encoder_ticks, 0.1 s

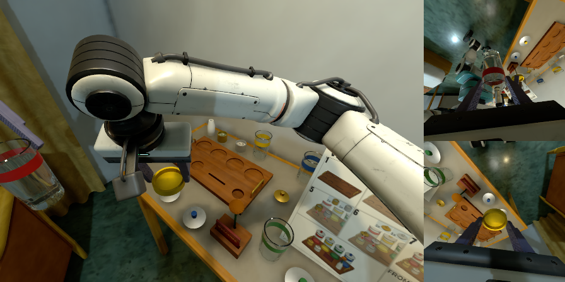R joints 92 7 -74 103 75 -112 -76, 432 9 250, 35 -9 -93, 24 97 0, 71. L joints 104 48 -82 67 134 -115 93, 442 248 353, -36 -52 -78, 82 -57 -1, 67. Torso joints 348. Base. Head -14 38. Camera 154 -21 550, 77 -19 -61, -24 -97 0
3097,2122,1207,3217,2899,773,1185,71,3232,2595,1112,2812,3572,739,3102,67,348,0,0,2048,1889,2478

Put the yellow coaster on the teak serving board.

3102,2135,1193,3217,2902,791,1178,61,3233,2595,1113,2812,3573,739,3103,57,348,0,0,2048,1889,2478
